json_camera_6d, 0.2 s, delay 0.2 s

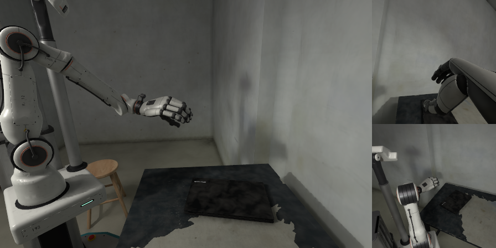R -16 -21 918, 77 56 30, 59 -46 -66, 73, tips 21 19 176, 30 113 178, 6 113 178, -18 114 173, -39 117 155. Camera 562, -4 -95 -30
{"arm": {"position": [-0.016, -0.021, 0.918], "rotation": [0.235, -0.688, 0.687, 0.595, -0.457, -0.661], "gripper": 0.073, "thumb": [0.021, 0.019, 0.176], "index": [0.030, 0.113, 0.178], "middle": [0.006, 0.113, 0.178], "ring": [-0.018, 0.114, 0.173], "little": [-0.039, 0.117, 0.155]}}

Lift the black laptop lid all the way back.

{"arm": {"position": [0.020, 0.046, 0.906], "rotation": [0.388, -0.463, 0.797, 0.569, -0.560, -0.602], "gripper": 0.073, "thumb": [0.021, 0.019, 0.176], "index": [0.030, 0.113, 0.178], "middle": [0.006, 0.114, 0.178], "ring": [-0.018, 0.114, 0.173], "little": [-0.039, 0.117, 0.155]}}
